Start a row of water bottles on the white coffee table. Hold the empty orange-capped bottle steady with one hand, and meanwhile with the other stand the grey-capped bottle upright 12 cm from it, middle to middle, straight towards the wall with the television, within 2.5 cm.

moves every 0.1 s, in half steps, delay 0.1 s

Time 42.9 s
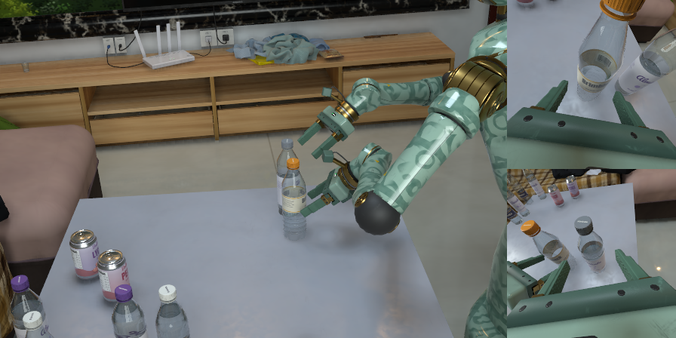C527 R527699660423558473467500595084e637676701 L528722621426564521527500596084e555681538

R536472511 L589492475
R520484507 L574494481
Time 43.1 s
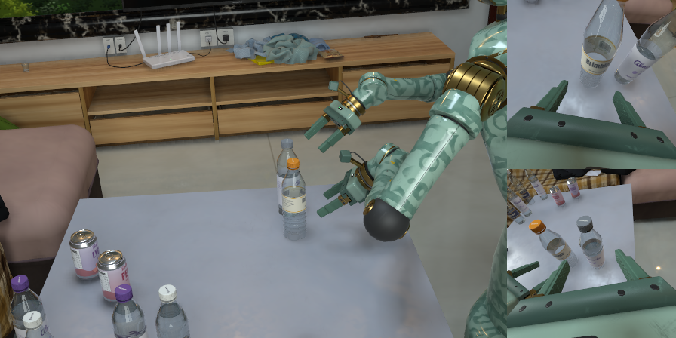C527 R531696662423558473467500594084e639676704 L538721618426564521527500596084e559684537

R507494502 L558494485
L533496492
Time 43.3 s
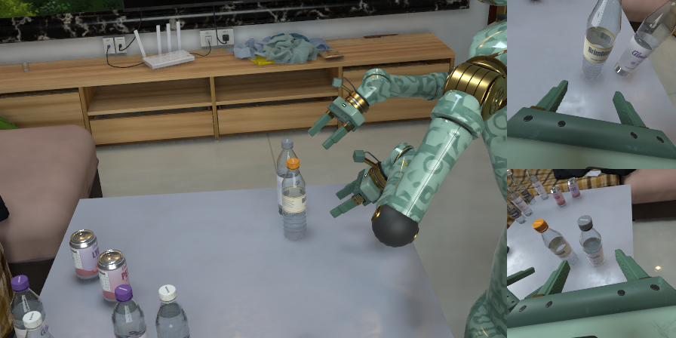C527 R532695662423558473467500594084e640676705 L543721617426564521527500596084e561685536

L513498495
hold
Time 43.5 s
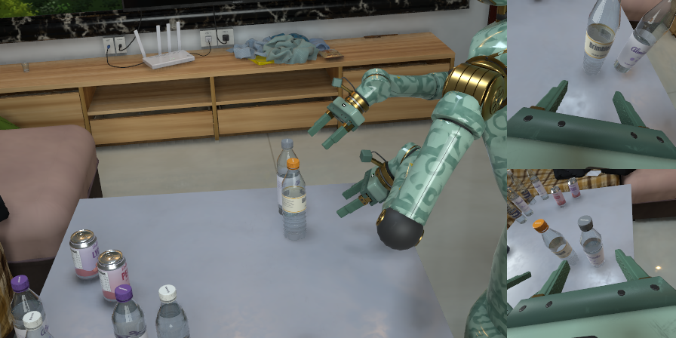C527 R532695662423558473467500594084e640676705 L545720616426564520527500596084e564687536

L500500500
L500500500
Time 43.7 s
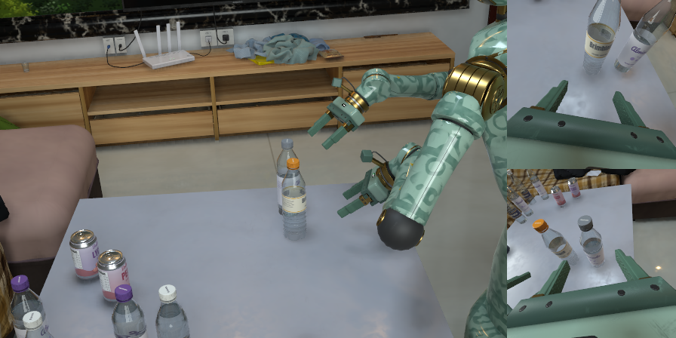C527 R532695662423558473467500594084e640676705 L545720616426564520527500596084e564687536

R502498500
hold
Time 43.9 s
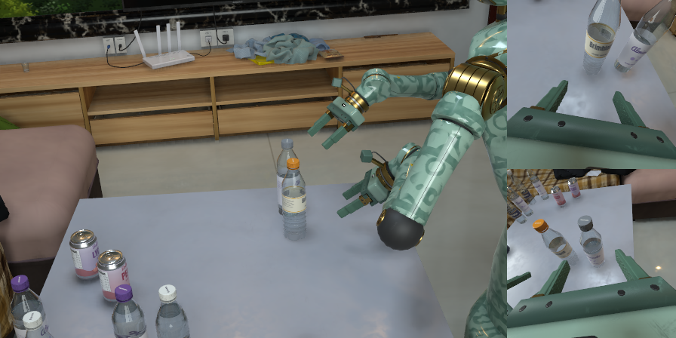C527 R532695662423558473467500594084e640676705 L545721616426564520527500596084e564687536

hold
hold
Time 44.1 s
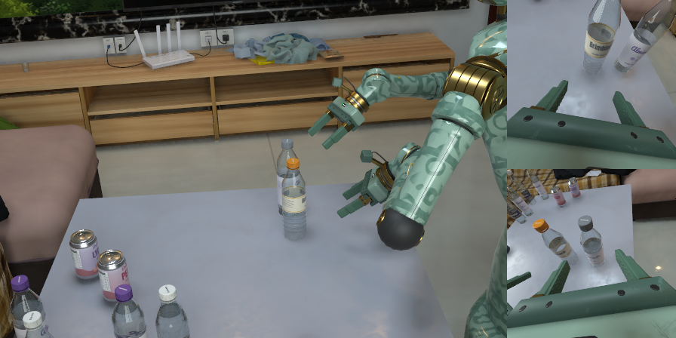C527 R532695662423558473467500594084e640676705 L545721616426564520527500596084e564687536

hold
hold
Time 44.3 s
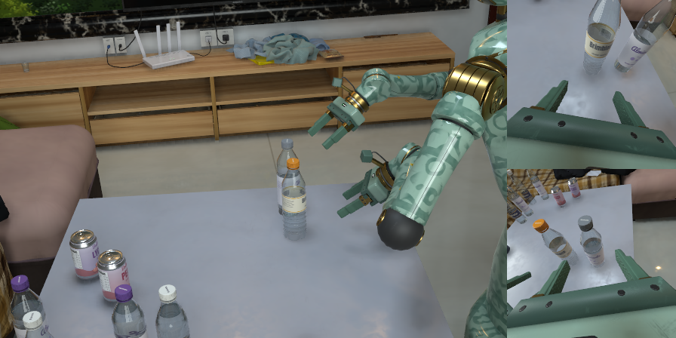C527 R532695662423558473467500594084e640676705 L545721616426564520527500596084e564687536

done
